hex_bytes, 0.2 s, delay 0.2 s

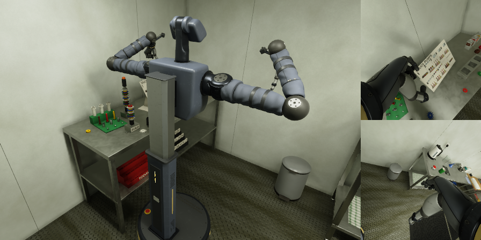R 523 333 1037, 0 100 0, 93 0 37, 96, tips 15 -12 123, 21 106 124, 4 106 125, -13 107 122, -28 104 102. L -191 339 1667, 27 94 19, 56 0 -83, 30, tips 16 -16 107, 16 -78 108, 6 -43 74, -10 -40 66, -22 -39 60. Base. Camera 1613, 1 46 89, 100 -2 0

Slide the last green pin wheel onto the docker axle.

800800800800800800000800800800800800800800800800800800800800800800800800800800800800AF0800800800800800800800800800800800800800800800B21800800
